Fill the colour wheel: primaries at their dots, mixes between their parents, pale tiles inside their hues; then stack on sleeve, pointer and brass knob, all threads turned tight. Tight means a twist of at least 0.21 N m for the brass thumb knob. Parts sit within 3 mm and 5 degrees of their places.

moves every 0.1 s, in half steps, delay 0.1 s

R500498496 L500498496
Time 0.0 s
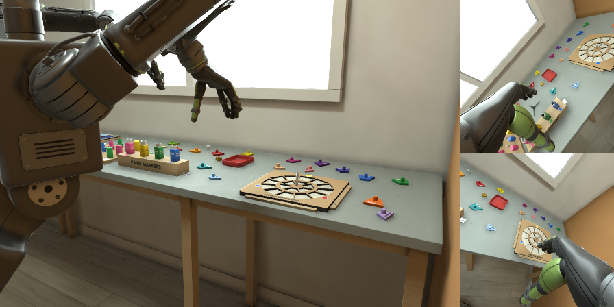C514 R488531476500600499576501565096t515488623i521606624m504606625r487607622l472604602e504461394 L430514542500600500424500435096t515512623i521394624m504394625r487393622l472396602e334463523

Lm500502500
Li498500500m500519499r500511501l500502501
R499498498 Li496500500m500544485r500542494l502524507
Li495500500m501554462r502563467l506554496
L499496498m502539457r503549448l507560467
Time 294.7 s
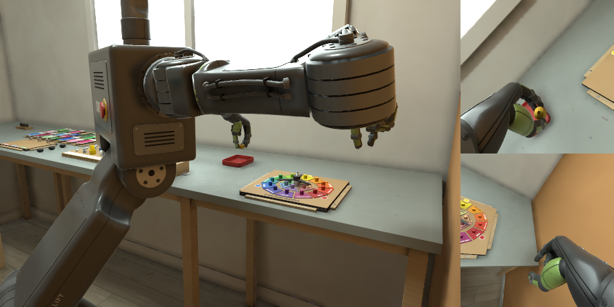C514 R573540435500600500587500550013t515527624i515567625m507544574r490540566l478539560e533505349 L512570570500600500428500431021t515472624i524436626m506436625r491459557l479459552e419522580

L576496389499546498500
L576498389497546499500
L576498389500544500500r500499499e596514478
L575498388500544500500e599510471
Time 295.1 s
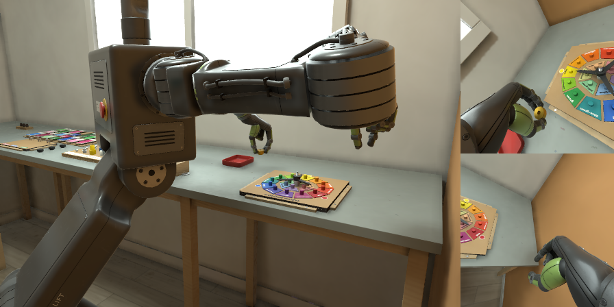C514 R573541434500600500587500550013t515527624i515567625m507544574r490540566l478539560e533505349 L529570546499600500409499459021t515472624i524436626m506436625r490458557l478458551e439528577

L574498390499544498500e593508465
L569498398499540498500e586506460
L561496410499536498500
L549498426499530498500
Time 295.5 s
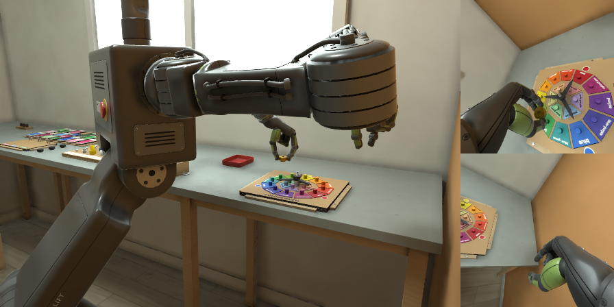C514 R573540434500600500587500550013t515527624i515567625m507544574r490540566l478539560e533505349 L545570523499600500401499489021t515472624i524436626m506436625r490458556l478458551e459529570

L534502447499522498500
L522508466499514498500
L511512484499508498500
L503512493
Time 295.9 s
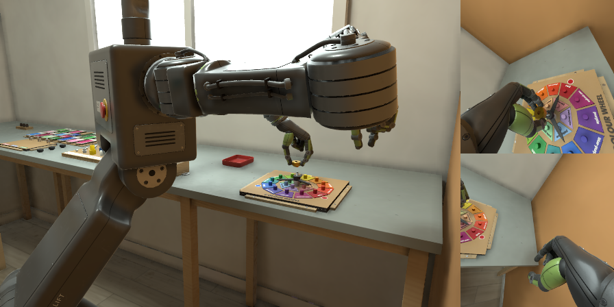C514 R573541434500600500587500550013t515527624i515567625m507544574r490540566l478539560e533505349 L553572512499600500400499504021t515472624i524436626m506436625r490458556l478458551e469530563

L498506501500500500500
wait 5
L497496502
hold
hold
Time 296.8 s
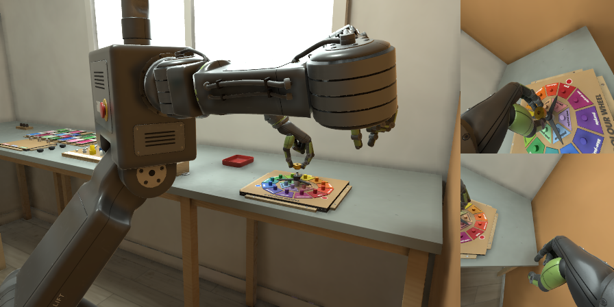C514 R573541434500600500587500550013t515527624i515567625m507544574r490540566l478539560e533505349 L553573512499600500400499505021t515472624i524436626m506436625r490458556l478458551e470531563

hold
hold
Lt502491498r500499500
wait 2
L497500502497500499500
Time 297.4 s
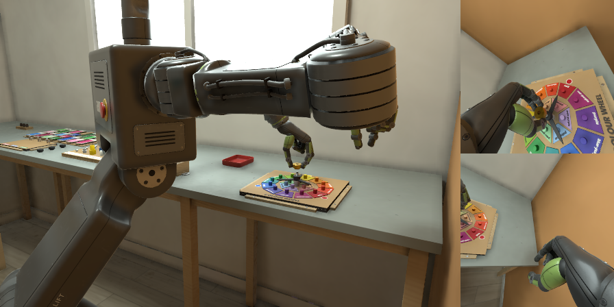C514 R573541434500600500587500550013t515527624i515567625m507544574r490540566l478539560e533505349 L553573512499600500400499505021t516473624i524436626m506436625r490457556l478458551e470531563

L499504503495500499500
L500506504493500500500
L499508503
L498510501
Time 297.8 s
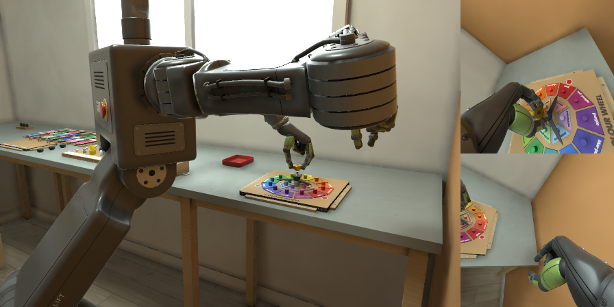C514 R573540434500600500587500550013t515527624i515567625m507544574r490540566l478539560e533505349 L553575512500600496400500505021t516473624i524436626m506436625r490457556l478458551e469532563

L497510499499500498500
L497508499
L497508502
L497510502
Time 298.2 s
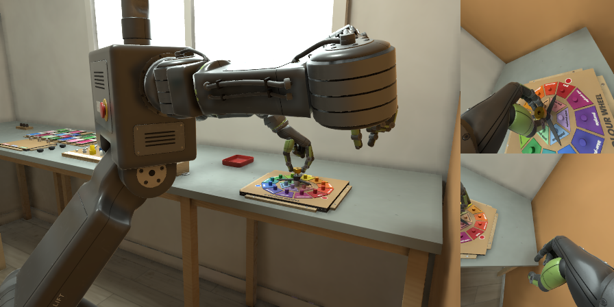C514 R573540434500600500587500550013t515527624i515567625m507544574r490540566l478539560e533505349 L553577512500600496400500505021t516473624i524436626m506436625r490457556l478458551e468534563

L498508501
L498506501
L498498501
hold
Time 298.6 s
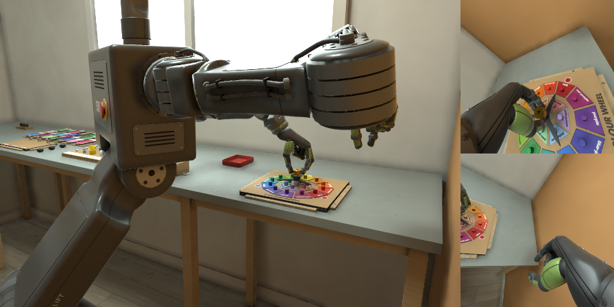C514 R573540434500600500587500550013t515527624i515567625m507544574r490540566l478539560e533505349 L553578512501600496400501505021t516473624i524436626m506437625r490457556l478458551e468535563

L498498501
hold
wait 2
L497498499504528500500
L498500497509558499500
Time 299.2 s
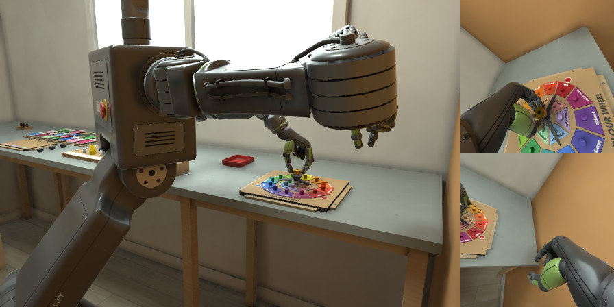C514 R573541434500600500587500550013t515527624i515567625m507544574r490540566l478539560e533505349 L553578512500600496400500505021t516473624i524436626m506437625r490457556l478458551e468534563

L496500498506574499500t500490498i498505498m500502500e502474508
L496500498502580499500
L497500499499584498500
L497498499499584498500
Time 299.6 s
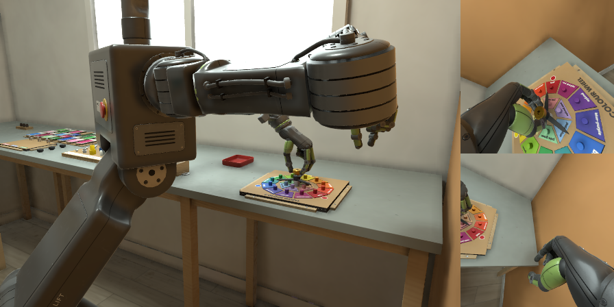C514 R573540434500600500587500550013t515527624i515567625m507544574r490540566l478539560e533505349 L553578512499600501414499552021t516472624i524436625m506436625r490457556l478458551e468530564

L497500499500586500500
L497500499500592500500
L497498499499598498500
L496500500499598498500t499491498m500504499e571476432
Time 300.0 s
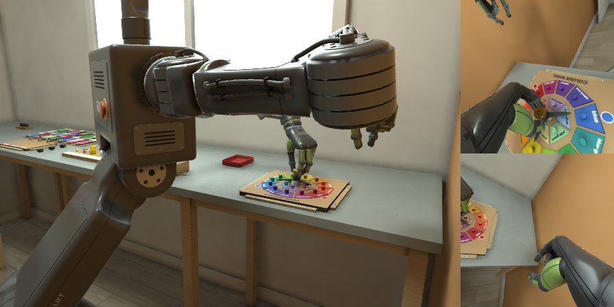C514 R573540434500600500587500550013t515527624i515567625m507544574r490540566l478539560e533505349 L553578512499600501463499593021t516472625i523436625m506436626r490457556l478458551e476531557

L496500500500590500500
L496498500502566499500
L496498500502540499500t499494499i500504499m500502499
L496500500500518500500t500498500i500501500m500501500
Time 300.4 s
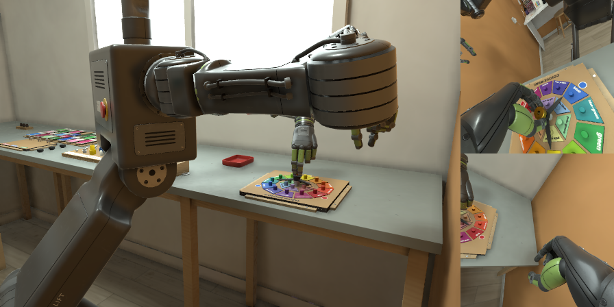C514 R573541434500600500587500550013t515527624i515567625m507544574r490540566l478539560e533505349 L553578512500600500525500597021t516472625i523436625m506436626r490457556l478458551e489526544

Lt500501500i500498500m500498500
Lt500503500i500496500m500496500
Lt500506500i500493500m500492500r500500501l500500501
L498498501t500508499i500492500m500490500r500502503l500501503
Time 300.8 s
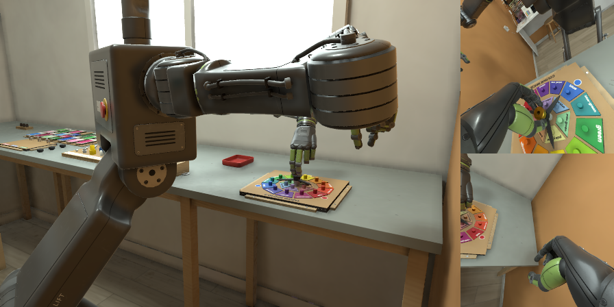C514 R573540434500600500587500550013t515527624i515567625m507544574r490540566l478539560e533505349 L553578512500600500532501595026t515475625i524434625m506434626r490457556l478458551e491526541

Lt500505500i500494500m500493500r500503504l501503504
Lt500502500m500497500r500502507l500501504
Ll500501502
Lt500499500r500500504l500500502
